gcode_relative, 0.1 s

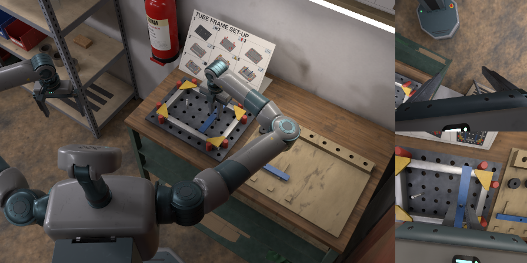R 600 -351 107, 0 0 -100, -58 -81 0, 25. L 525 236 237, 0 0 -100, 0 100 0, 128. Base. Camera -451 -288 1510, 57 1 -82, -2 -100 -2

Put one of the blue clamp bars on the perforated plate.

T1 G91 G1 X0.1 Y0.6 Z-2.1 A0.0 B0.0 C0.0 S0.7
